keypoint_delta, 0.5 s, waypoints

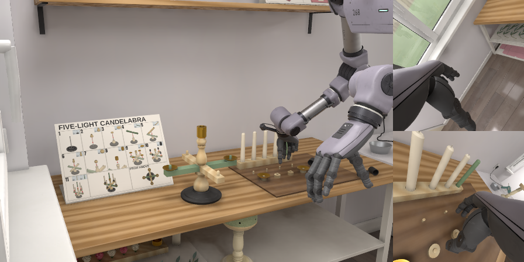R 376 541 1573, 0 100 -5, 50 4 87, 66, tips 15 6 125, 24 87 126, 5 87 125, -11 40 66, -27 38 59. L 295 315 731, 18 97 -14, 98 -16 13, 96, tips 15 12 123, 26 -105 124, 5 -106 125, -16 -106 122, -40 -102 103. Base. Camera 618, 0 26 97, 100 0 0

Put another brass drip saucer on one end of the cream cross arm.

R591503513482504521522496503t500499500i500500500m500500500r500500500l500500500 L500500500500500500500500500 B500500500
